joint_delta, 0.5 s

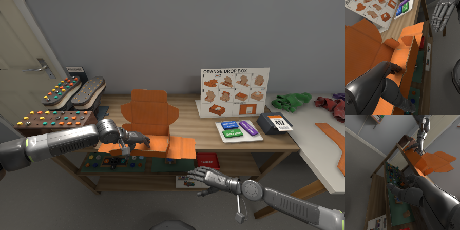R joints 18 60 -65 108 101 -8 -68, 322 -144 731, 24 30 -92, 38 84 38, 54, tips 70 55 108, 24 124 113, 4 124 122, -14 106 121, -32 97 105. L joints 70 52 -91 105 67 -46 8, 442 172 824, -7 11 -99, -65 75 13, 96, tips 16 12 123, 21 -105 124, 4 -107 125, -12 -107 122, -28 -105 102. Torso joints 313. Base. Head 0 42. Camera 84 0 1409, 73 0 -69, 0 -100 0

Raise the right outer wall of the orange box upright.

R502500499500499499502476t487548468i503519484m500529480r497538477l492526480 L500486491483512480494500t500500500i500500500m500496501l500500500 B500500500
